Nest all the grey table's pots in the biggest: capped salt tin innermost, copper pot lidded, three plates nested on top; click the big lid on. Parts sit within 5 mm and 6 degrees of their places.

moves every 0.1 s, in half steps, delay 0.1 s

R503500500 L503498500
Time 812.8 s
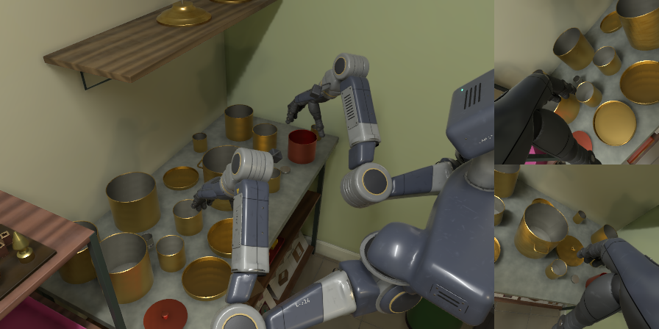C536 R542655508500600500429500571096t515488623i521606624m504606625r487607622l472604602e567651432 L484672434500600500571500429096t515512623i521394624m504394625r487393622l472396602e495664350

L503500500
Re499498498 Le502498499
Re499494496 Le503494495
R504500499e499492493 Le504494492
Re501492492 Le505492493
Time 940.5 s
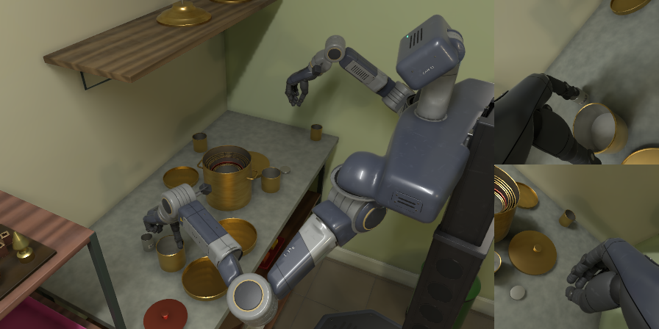C536 R544673579500600500409500542002t515538624i521556625m504556625r487556622l472558609e632665570 L442715460500600500568500427096t515510624i524401626m506397626r490460566l478461560e502680377

L503514498t500496501i500496499
L503530498t500489503i500499500m500504500r500500498l500500499
L502534499t500497501i500497499m501500500r500500499l501500500
L502530499t500490502i500503501m500504500r500500498l501500499
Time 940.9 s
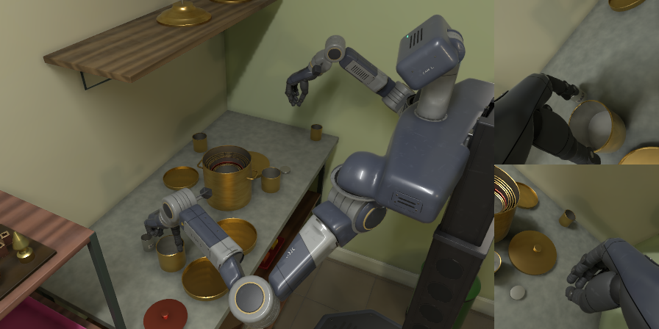C536 R544673579500600500409500542002t515538624i521556625m504556625r487556622l472558609e632665570 L442720460500600500568500427089t515503626i524399626m506399626r490460565l479461559e503682377

L503528500t500504499i500500499m500501500r500500501l500500501
L502524499t500499500m500502500l500501500
L502514499t500492501i500502500m500506500r500500498l500500498
Lt500483502i500504501m500509500l501500497
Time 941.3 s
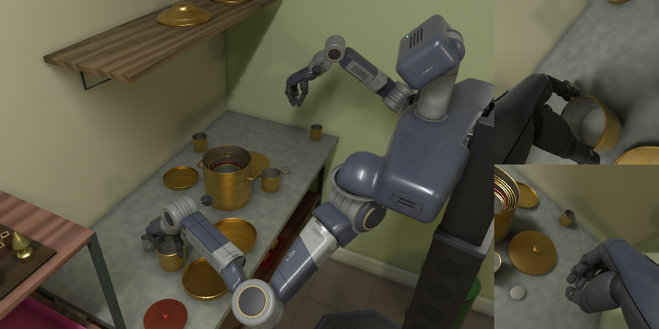C536 R544673579500600500409500542002t515538624i521556625m504556625r487556622l472558609e632665570 L442726460500600500568500427083t515501626i523404627m506402626r490460565l479461559e505685378

L502498499498500501500t500490501i500501500m500505500r500500497
Lt500498500i500498499m500499500r500500497l501499497
Lt500501499i500498499m500498500
Lt500498500i499500500m500499500r500500497l500500498
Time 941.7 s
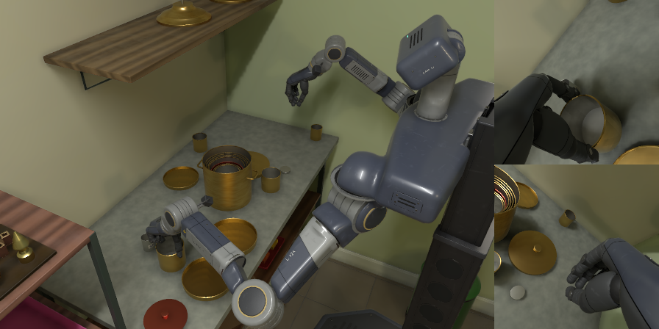C536 R544673579500600500409500542002t515538624i521556625m504556625r487556622l472558609e632665570 L442726460500600500568500427081t515500626i524404627m506404626r490460561l479460555e504685378

Lt501483501i499506501m500507500r500499498l500499499
Lt502465499i499514501m500516499l500499499
L503500500t502458496i499518501m500518498r500499498l500499498
L503498500t502458495i499518501m500518498
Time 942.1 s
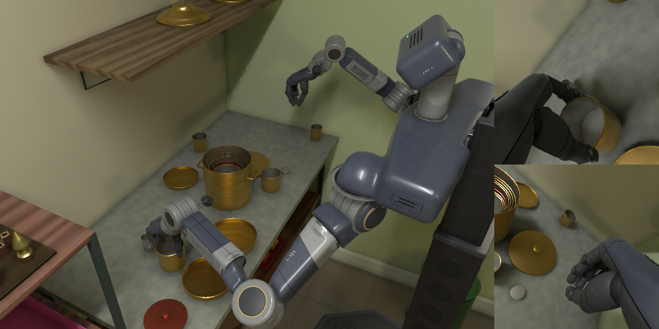C536 R544673579500600500409500542002t515538624i521556625m504556625r487556622l472558609e632665570 L442726460500600500568500427076t515499626i523406628m506408626r490459559l479459553e504685378

L502486499t503457494i499518500m500517498r500499498l500499498
L500474500e490482497
L501466502r499499498
L503466500
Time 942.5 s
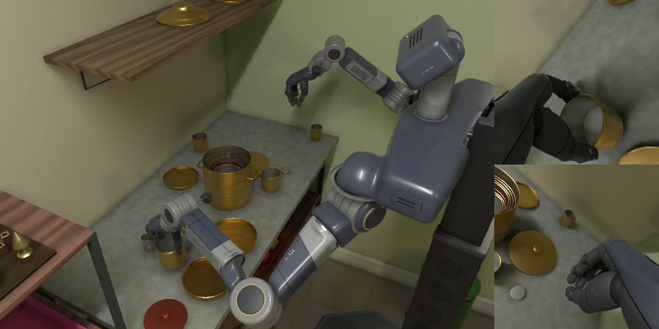C536 R544673579500600500409500542002t515538624i521556625m504556625r487556622l472558609e632665570 L442722460500600500568500427075t516496626i523406627m506406625r490458557l478458551e503682377

L502478499503500500500t501461495i499519501m500520498r500499499
hold
L502498499
hold
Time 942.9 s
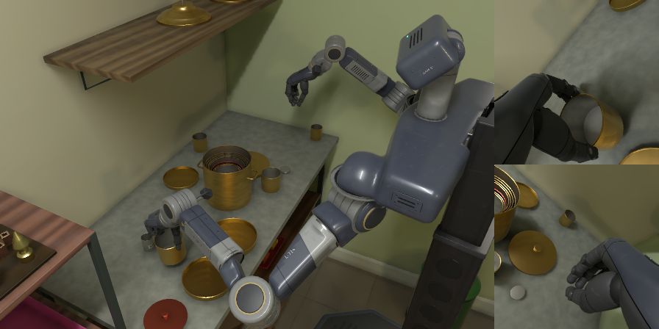C536 R544673579500600500409500542002t515538624i521556625m504556625r487556622l472558609e632665570 L442719460500600501568501427075t516496626i524406627m506406625r490457556l478458551e503682377

L504494502
L511482517498502501500
L519466533498504501500
L527450550498506501500
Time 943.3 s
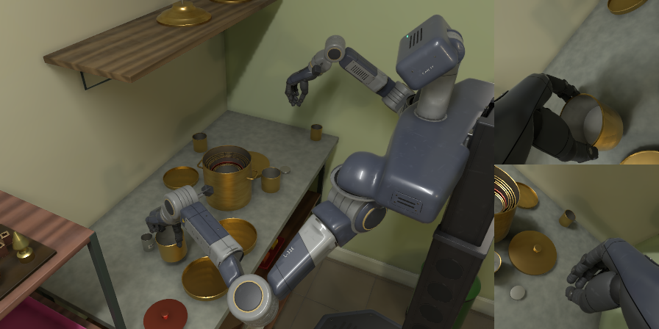C536 R544673579500600500409500542002t515538624i521556625m504556625r487556622l472558609e632665570 L444716464500600500567500426075t516496626i524406627m506406625r490457556l478458551e501680379

L534438562498506501500e464464531
L539432569500506503500e461458538
L539430569500508503500e462458546
L539430569498508501500e463456553
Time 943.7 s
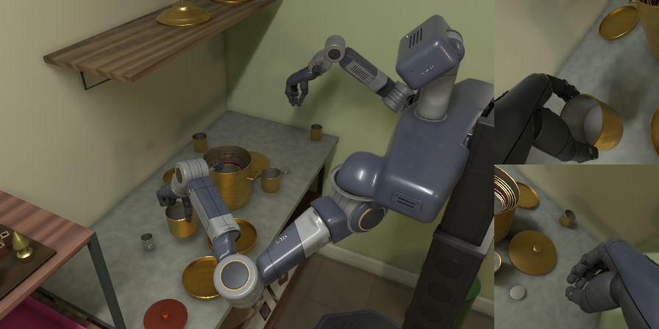C536 R544673579500600500409500542002t515538624i521556625m504556625r487556622l472558609e632665570 L451702478498600499563501423075t516496626i524406627m506406625r490457556l478458551e493672387

L539432569498508501500e466458557
L536432568500508503500e470456559
L536434568500506503500e475454561
L539440571498506501500e478454569
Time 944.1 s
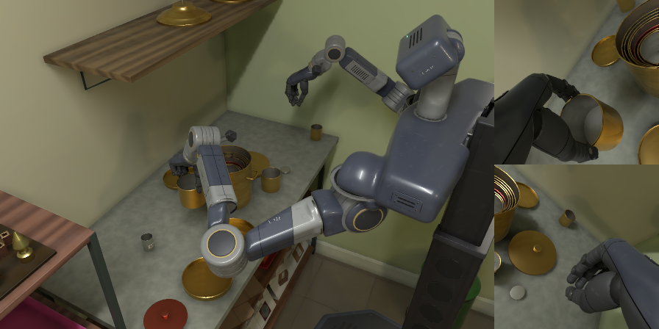C536 R544673579500600500409500542002t515538624i521556625m504556625r487556622l472558609e632665570 L459687494496600498559501419075t516496626i524406627m506406625r490457556l478458551e486662400

L543448576498508501500e483460575
L546462581500508503500e489466576
L548478587500508503500e495476581
L550490588498508501500e501480588
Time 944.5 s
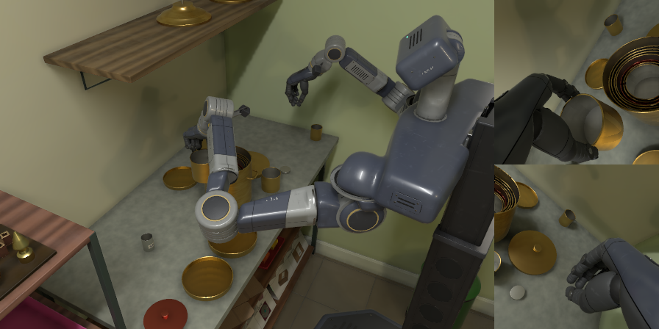C536 R544673580500600500409500542002t515538624i521556625m504556625r487556622l472558609e632666570 L469679512495600497554500416075t516496626i524406627m506406625r490457556l478458551e484654417

L550496588498508501500e507484586
L548498587501506502500e512486582
L545500582501506502500e517490579
L534508562500506503500e516494562
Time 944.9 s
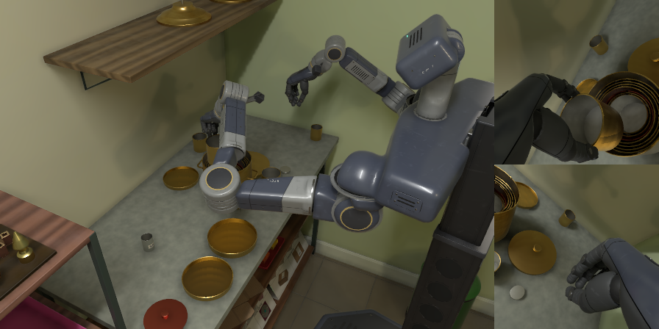C536 R544673580500600500409500542002t515538624i521556625m504556625r487556622l472558609e632666570 L479679532494600496549500413075t516496626i524406627m507406625r490457556l478458551e486650435

L523512538500506503500e511500537
L510508515e507508518
L504502502t500461495e502504506
hold
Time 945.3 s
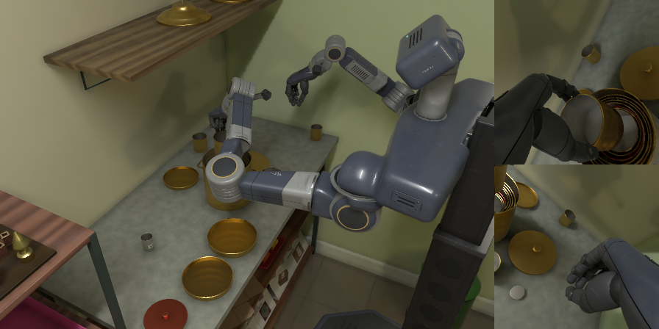C536 R544673580500600500409500542002t515538624i521556625m504556625r487556622l472558609e632665570 L482681537493600496547500412075t516496626i524406627m507406625r490457556l478458551e488651440

hold
hold
hold
L499498496
hold
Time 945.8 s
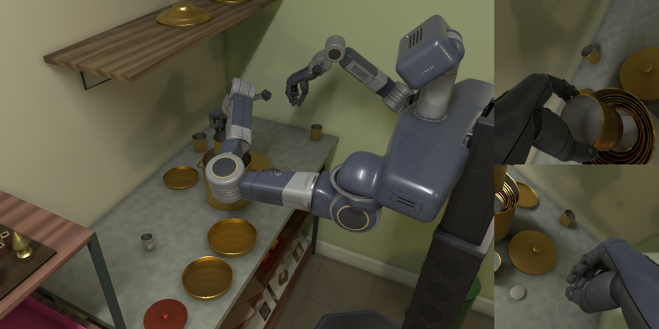C536 R544673580500600500409500542002t515538624i521556625m504556625r487556622l472558609e632665570 L482681537493600496547500412075t515496626i524406627m507406625r490457556l478458551e488651440

hold
hold
L500520497
L502546499
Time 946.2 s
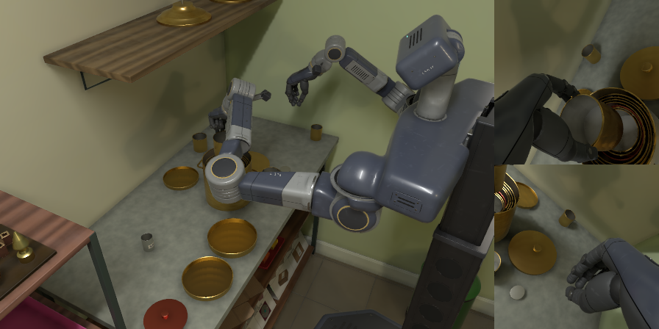C536 R544673580500600500409500542002t515538624i521556625m504556625r487556622l472558609e632665570 L482683537493600496547500412075t515496626i524406627m507406625r490457556l478458551e488652440

L500566500502500499500
L498572501
L499564498e502532493
L500552497e502524493
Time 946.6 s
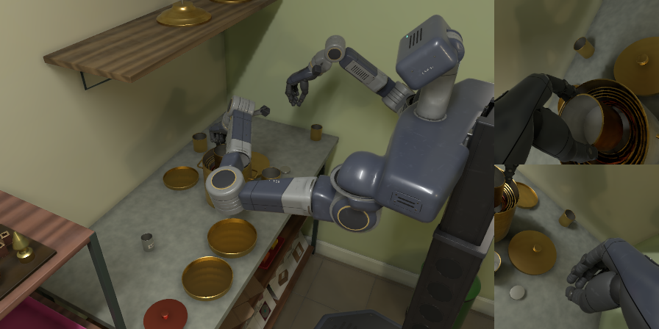C536 R544673580500600500409500542002t515538624i521556625m504556625r487556622l472558609e632665570 L482698538494600497547500412075t515496626i524406627m507406625r490457556l478458551e488660438

L503550495501500502500e502526493
L504550492
L502538493
L501526494
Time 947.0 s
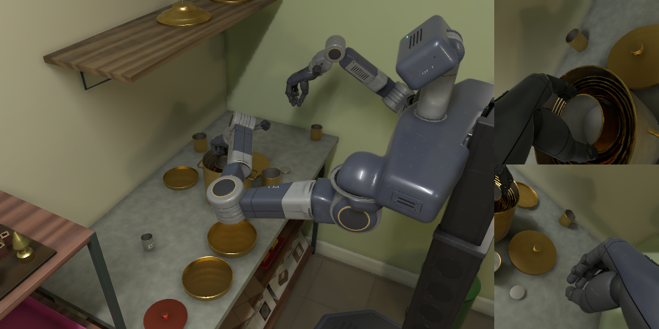C536 R544673580500600500409500542002t515538624i521556625m504556625r487556622l472558609e632666570 L482709537493600497547501412075t515496626i524406627m507406625r490457556l478458551e489666437

L502512496
hold
hold
hold
Rt500498501i500502501
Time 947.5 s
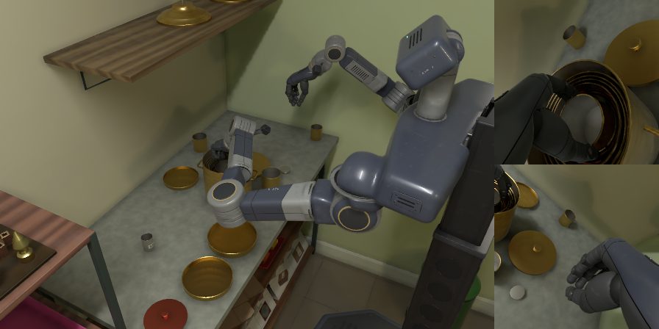C536 R544673580500600500409500542003t515538624i521556625m504556625r487556622l472558609e632666570 L482711537493600497547501412075t515496626i524406627m507406625r490457556l478458551e489667436

Rt499488502i501515503m500508502r501496497l501499500
Rt499471503i502532503m500525504r502484483l505490493
Rt500458500i502541499m501540502r503482464l509479476
Rt501462496i502534495m502539498r501490454l506483462
Rm502526496r500500466l501494463
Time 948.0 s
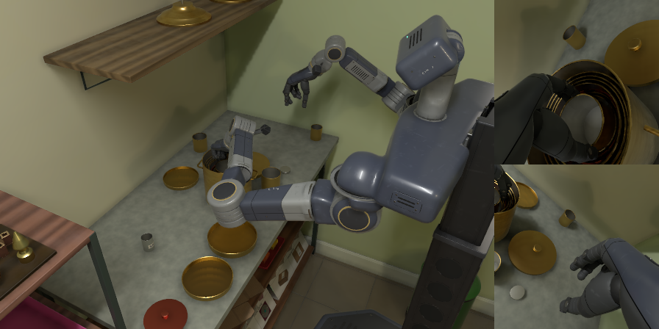C536 R544673580500600500409500542072t515504627i523594628m504588629r490537593l479541593e632666570 L482711537493600497547501412075t515496626i524406627m507406625r490457556l478458551e489667436

Rr500504484l500500478
Rr500502495l500501491
Rr500500498
Rl500500498
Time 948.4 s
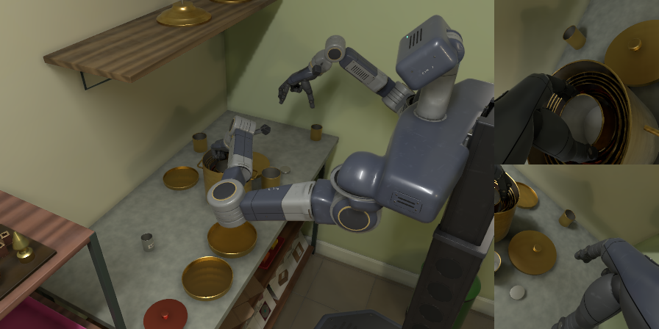C536 R544673580500600500409500542096t515488623i524602626m506606625r490540567l479538562e632666570 L482711537493600497547501412075t515496626i524406627m507406625r490457556l478458551e489667436

Rt500510502i500498500m500494500r500500499l500501497 L500498497t501474499i499513501m499514499
Rm500489500 Lt500494500i500503500m500503500
Rm500495500 Lt500501500i500499500m500499500
Rm500495500
Lt500499500
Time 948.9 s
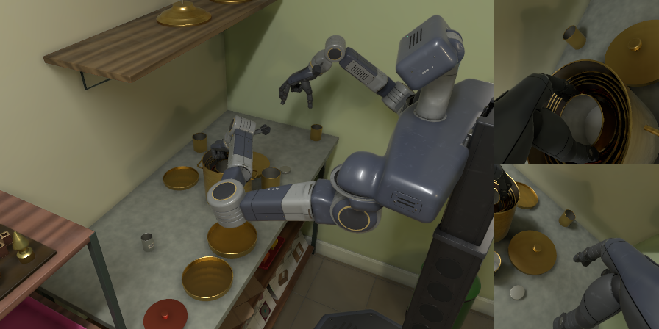C536 R544673580500600500409500542085t515497625i523596627m506598625r490540566l479539559e632666570 L482711537493600497547501412079t515498625i524404627m506404625r490457556l478458551e489667436

Lm500501500
Rt500505501i500505499m500498500 Lt500498500
Rt500499500i501508498m500499500 Lt500497500
Rt500500499i501503498 Li500502500
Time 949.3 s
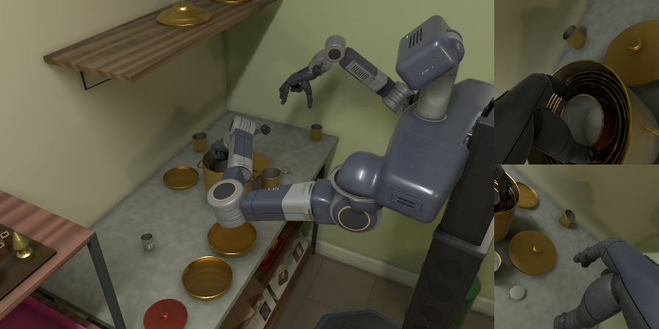C536 R544673580500600500409500542081t515500625i523597627m506595625r490540566l479539559e632666570 L482711537493600497547501412080t515498625i524404627m506404625r490457556l478458551e489667436

Lt499497501i500502501m500502500
Ri500497500 Lt499496501
Ri500496500
R497502492 Lt500501500i500499500m500501500r500501502l500501502
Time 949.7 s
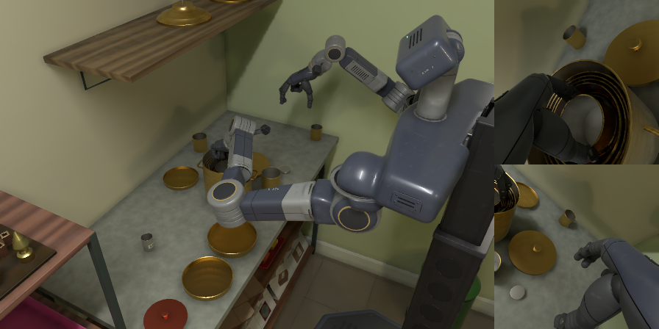C536 R544673580500600500409500542083t515499624i524598626m506595625r490540566l479539559e632666570 L482711537493600497547501412079t515498626i524404627m506404625r490457556l478458551e489667436

R488510479500504500500 Lt500502500i499496499m500502500r500502510l501503508
R474522462500510500500 L500490497t500497500i499499500m500504500r500502507l501502506
R461534444501514502500 L500466497t500490500i499502500m500505500r500500501l501500501
R452542433501514502500e458510498 L502440496
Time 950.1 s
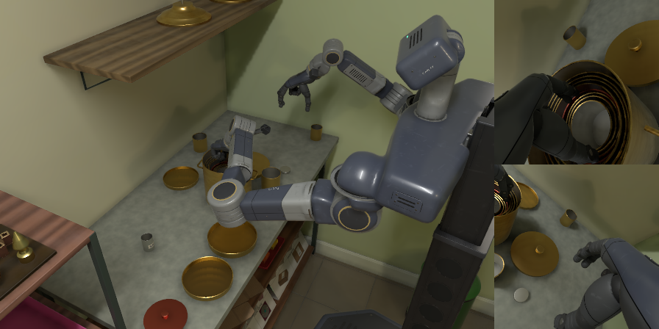C536 R540677574500600500411500546081t515499624i524595626m506595625r490540566l479539559e627668570 L482709537493600497547501412078t515497626i523402627m506407625r490459564l479461558e489665437

R451544429500516500500e449506497 L499414493t500510499i501499499m500494500r500500502l500500502
R451544429500516500500e439510495 L494406479r500501505l500501503
R451546429500516500500e437514491 L483424447500496497500
R452552433500518500500e436516487 L472446417502494496500t500503499l500500502
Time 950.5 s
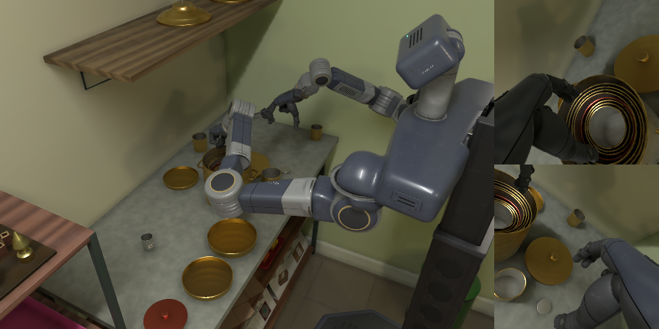C536 R529687559500600500417500556081t515499624i524595626m506595625r490540566l479539559e615670569 L481691534493600498547501412085t515503625i524402626m506403626r490460565l479461558e486657433

R461566444500518500500e447526481 L467460401502492496500l500500501
R472578458500518500500e467536481 L466468397500492497500
R487586477500516503500e487542480 L466472399500492497500
R497586492500514503500e502544483 L467472401502492496500e506500414
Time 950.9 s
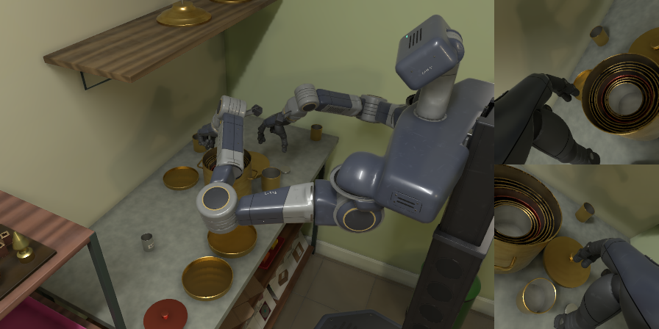C536 R520702548500600500426500567081t515499624i524595626m506595625r490540566l479539559e607677565 L473683512495600499553501415087t515504625i524402626m506402625r490460566l479461560e484657414

R503570500500512500500 L468472402502494496500e508500417
R503546500500508500500 L467470401500494497500e513502420
R502522499500504500500 L466472399500492497500e517502428
L469474407499492496500e519502431
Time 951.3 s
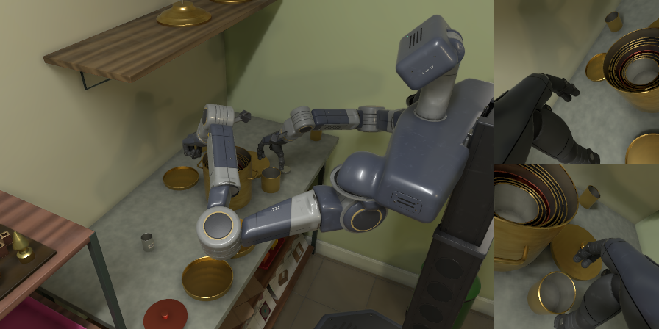C536 R520716548500600500431500573081t515499624i524595626m506595625r490540566l479539559e608682562 L466677491498600500557501418087t515504625i524402626m506402625r490460566l479461560e487657395

L476478425500494497500
L485484448
L494492477
L501498494499500498500
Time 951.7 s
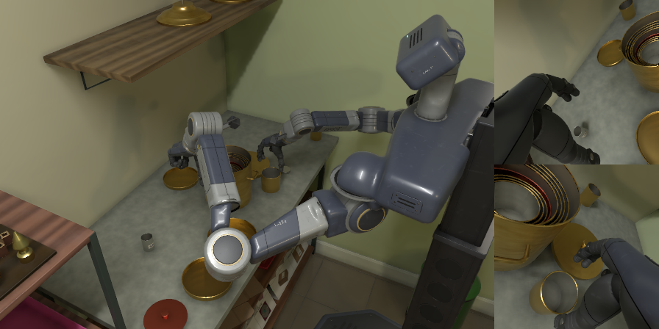C536 R520716548500600500432500573081t515499624i524595626m506595625r490540566l479539559e608682562 L461673476499600501560501420087t515504625i524402626m506402625r490460566l479461560e490658386

hold
L503498500
hold
hold
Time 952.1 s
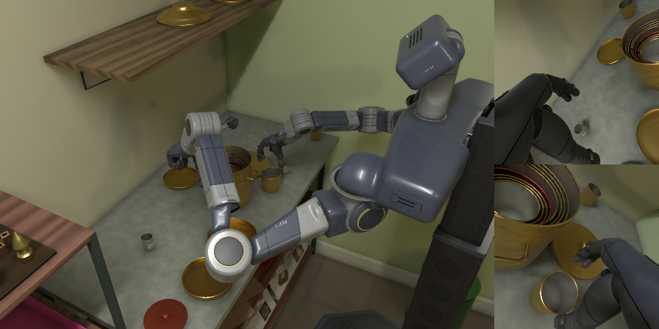C536 R520716548500600500432500573081t515499624i524595626m506595625r490540566l479539559e608682562 L461673476500600500560500420087t515504625i524402626m506402625r490460566l479461560e490658387

L504498502
hold
hold
hold
R503514500
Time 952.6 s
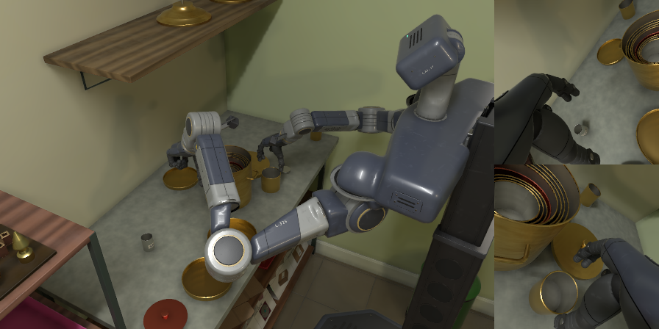C536 R520716548500600500432500573081t515499624i524595626m506595625r490540566l479539559e608682562 L461673476500600500560500420087t515504625i524402626m506402625r490460566l479461560e490657387

R503530500
R503536500
R503534500
R503530500
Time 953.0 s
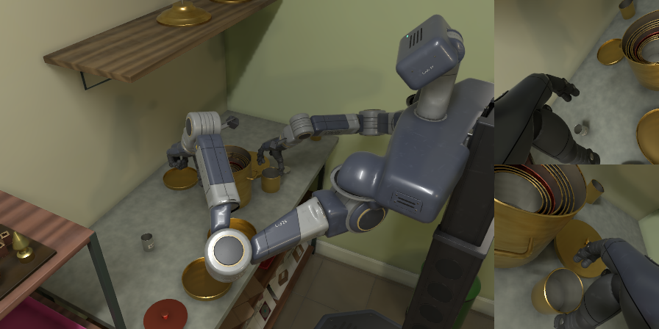C536 R520723548500600500432500573081t515499624i524595626m506595625r490540566l479539559e610686561 L461673476500600500560500420087t515504625i524402626m506402625r490460566l479461560e490657387

R503524500
R503514500
R502504499
hold
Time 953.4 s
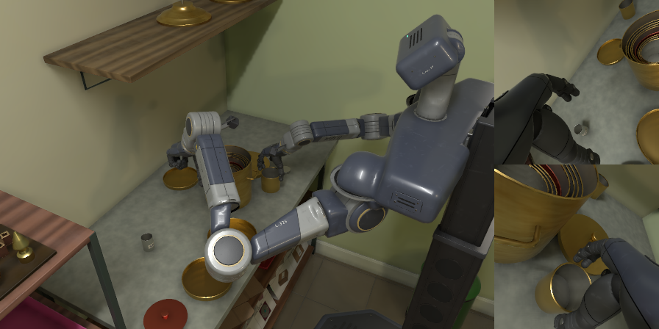C536 R520727548500600500432500573081t515499624i524595626m506595625r490540566l479539559e611688560 L461673476500600500560500420087t515504625i524402626m506402625r490460566l479461560e490657387

hold
Rt500506500i500497500m500496500
Rt500507500i500489500m500488500
Rt500507500i500489500
Rt500506501i500496500m500495500
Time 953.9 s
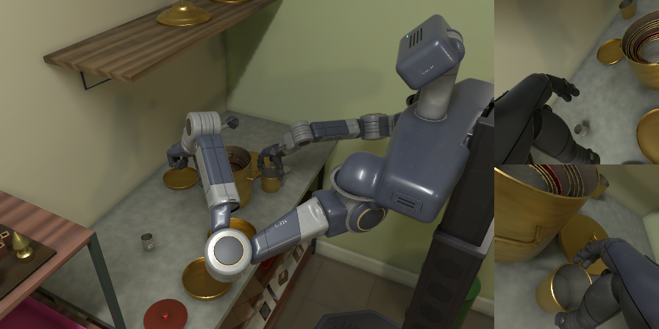C536 R520727548500600500432500573069t515504624i524588626m506588625r490540566l479539559e611688560 L461673476500600500560500420087t515504625i524402626m506402625r490460566l479461560e490657387

Rt500510501
Rt501527498i499492500m500490498r500500497l500500498
Rt502541493i498482499m500481496
Rt503544490i498478498m500477495r500500497l501500497
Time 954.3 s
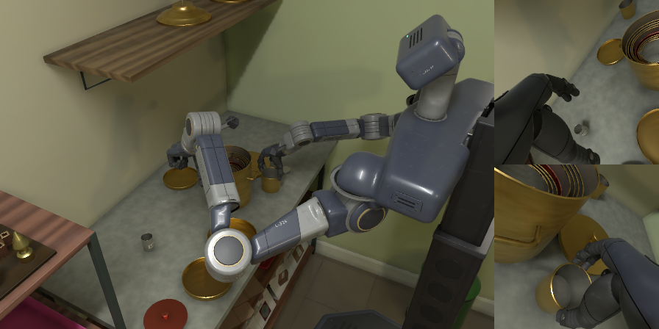C536 R520727548500600500432500573065t515507625i524588626m506587626r490540564l479539558e611688560 L461673476500600500560500420087t515504625i524402626m506402625r490460566l479461560e490657387

R503496500i498477498r500500497
R503484500t503541491i498478498r500500497l501501498
R502472499t502538492i498480498m500479495r500500497l500500498
R502466499t502533494i499482499m500482497r500500497l500500498e487478510
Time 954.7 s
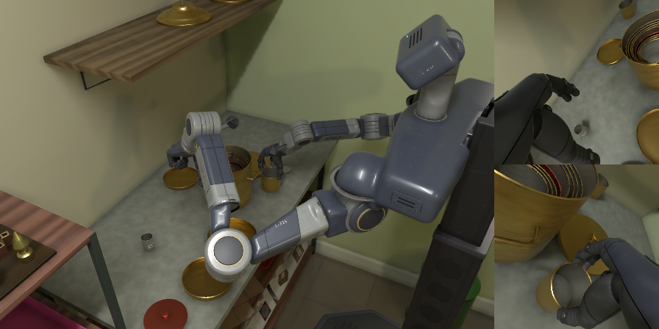C536 R520725548500600500432500573064t515508625i524587626m506587625r490540561l479540555e611687560 L461673476500600500560500420087t515504625i524402626m506402625r490460566l479461560e490657387

R502466499t502528495i499486499m500485497l500500498e487478510
R502478499t501524497i499488500m500487498r500501497l500501498
Rt501522498i499490500m500489499l500501498
Rt501520498m500489498
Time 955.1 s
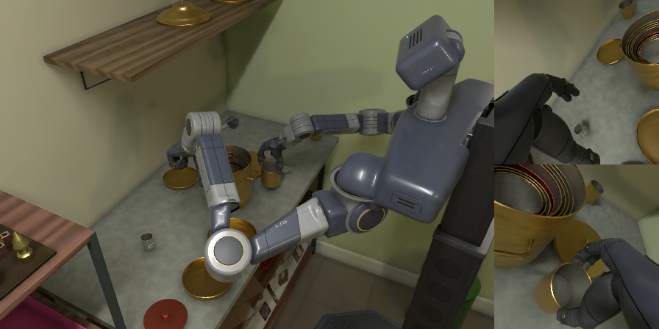C536 R520720548500600500432500573065t515507624i524587626m506587625r490540558l479540553e609684562 L461673476500600500560500420087t515504625i524402626m506402625r490460566l479461560e490658387

Rt501518499r500501499l500501499
Rt501522498i499489500m500487498l500501499
Rt502528496i498486499m500485497r499502499
R503486500500498500500t502535495i498484499m500483497
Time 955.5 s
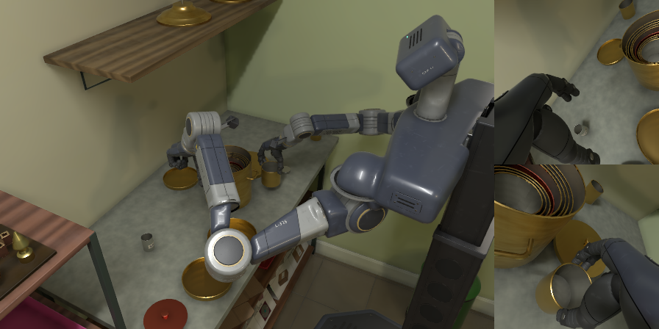C536 R520720548500600500432500573065t515507624i524587626m506586625r490541556l478542551e609684562 L461673476500600500560500420087t515504625i524402626m506402625r490460566l479461560e490658387

R503464500500494500500t502535494
R500436500500490500500t502534495
R502414499500486500500t502533495
R502402499500484500500e487448518
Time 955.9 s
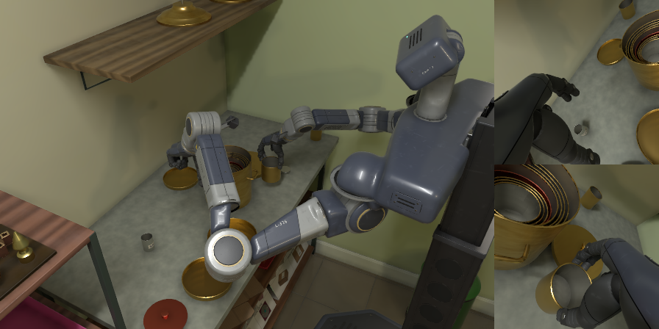C536 R520710548500600500428500569065t515507625i524587626m506586625r490543556l478542551e608679564 L461673476500600500560500420087t515504625i524402626m506402625r490460566l479461560e490658387

R502398499500484500500t502532495i499485499m500485497e487442518
R495400497500484500500e480444513
R482406494500482500500t502531495i499486499e469446506
R457424488500480500500e455452498
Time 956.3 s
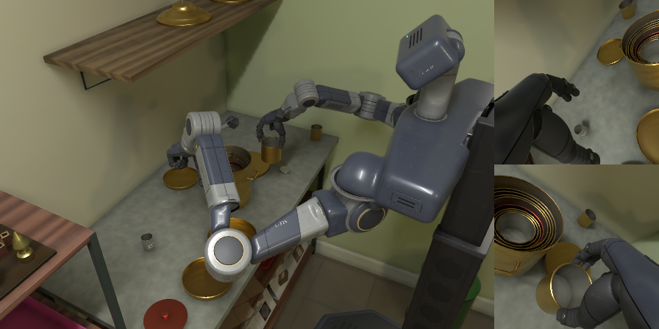C536 R518686548500600500418500558065t515507625i524587626m506586625r490543556l478542551e603666567 L461673476500600500560500420087t515504625i524402626m506402625r490460566l479461560e490657387

R430454479500480500500t502529496m500485498e438460486
R412480473500482500500t501528496i499487499m500486498
R406494472500484500500t501526497m500487498
R406498472501484502500t501525497i499488499
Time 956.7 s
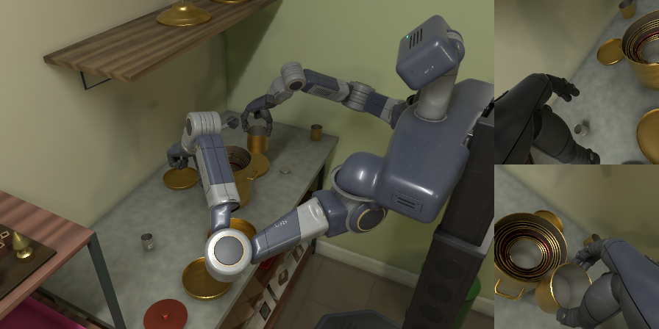C536 R503680543501600500412501547065t515507624i524587625m506587625r490543556l478542551e589660562 L461673476500600500560500420087t515504625i524402626m506402625r490460566l479461560e490658387

R409498473500484503500t501524498i499489500m500488498
R423504477500486503500t501523498
R448514485501488502500t501522498e466496473
R472516494501492502500t501527497i499487500m500486498e484500487
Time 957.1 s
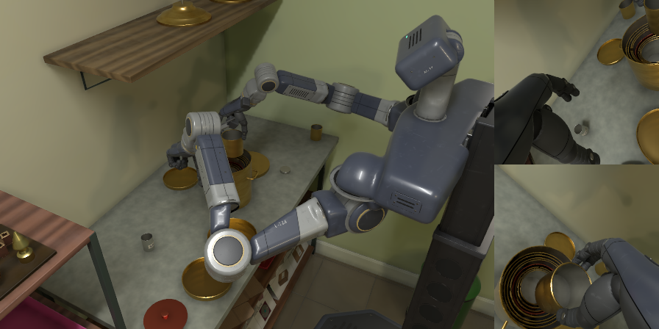C536 R484681538501600500407501536065t515507625i524587626m506587625r490543556l478542551e577657554 L461673476500600500560500420087t515504625i524402626m506402625r490460566l479461560e490657387

Rt502530496i498486499m500485497
R503500500t502531495i498485499
Rm500484497
Ri499485499
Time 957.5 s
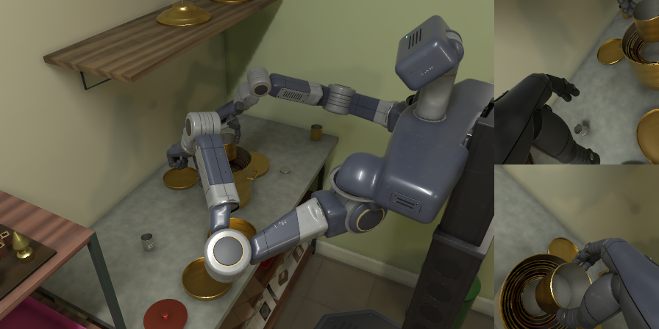C536 R481683537501600500406501534065t516507624i524587626m506586625r490543556l478542551e576657554 L461673476500600500560500420087t515504625i524402626m506402625r490460566l479461560e490658387

R503512500
R501534502498500501500t501529496i499486499m500486498
R501556502t501527497i499487499
R501572502500500503500t501525497i499488499m500487498
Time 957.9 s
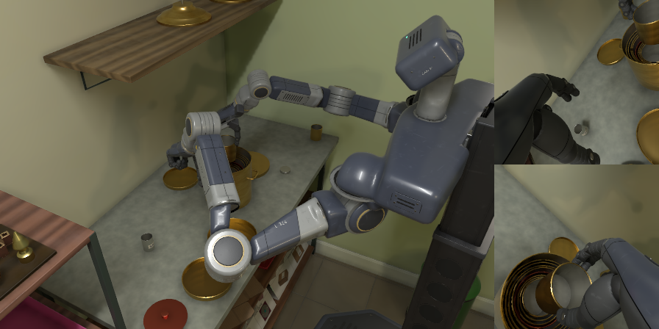C536 R481688537500600499406500534065t515507624i524587626m506586625r490543556l478542551e577662554 L461673476500600500560500420087t515504625i524402626m506402625r490460566l479461560e490658387

R501572502t501523498i499489500m501488499e513538500
R501558502498500501500t501522498e509528498
R504548499i499490500m500489498e508526497
R509552498i499489500m500488498e508528497
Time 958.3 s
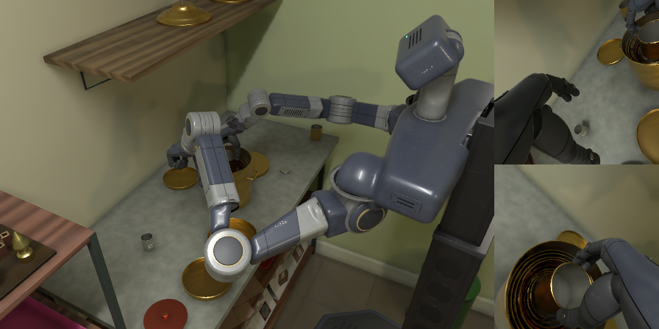C536 R481703538499600499406500534065t515507624i524587626m506587626r490543556l478542551e580670554 L461673476500600500560500420087t515504625i524402626m506402625r490460566l479461560e490657387

R509546498t501527496i499487499m500486497e509524498
R506534498t501529496i499486499m500485497
R504518499
hold
